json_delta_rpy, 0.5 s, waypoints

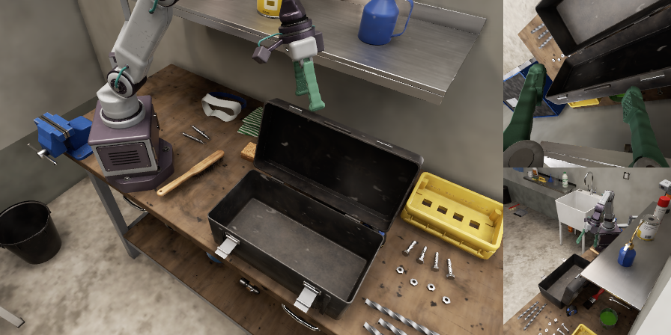R 453 -280 1327, 21 -31 -93, 2 95 -31, 95. Camera 236 -860 1750, 11 68 -73, 99 -16 0

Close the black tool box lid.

{"arm": {"position": {"x": 86.2, "y": -32.8, "z": -56.8}, "rotation": {"roll": 21.9, "pitch": -19.4, "yaw": -24.2}}}
